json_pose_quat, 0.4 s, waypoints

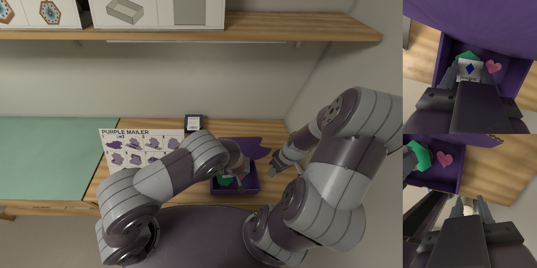R 305 -324 184, -1 0 -100, 43 -90 -1, 35. L 347 -129 101, 33 5 -94, 12 -99 -1, 53. Base. Head 0 52. Camera 16 -2 823, 61 0 -79, 0 -100 0
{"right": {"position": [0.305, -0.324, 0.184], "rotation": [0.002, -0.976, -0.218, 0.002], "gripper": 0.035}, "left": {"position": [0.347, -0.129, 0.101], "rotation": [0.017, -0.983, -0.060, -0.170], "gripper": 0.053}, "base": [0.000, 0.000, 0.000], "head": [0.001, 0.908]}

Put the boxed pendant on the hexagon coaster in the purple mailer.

{"left": {"position": [0.346, -0.130, 0.045], "rotation": [0.016, -0.984, -0.057, -0.171], "gripper": 0.044}}
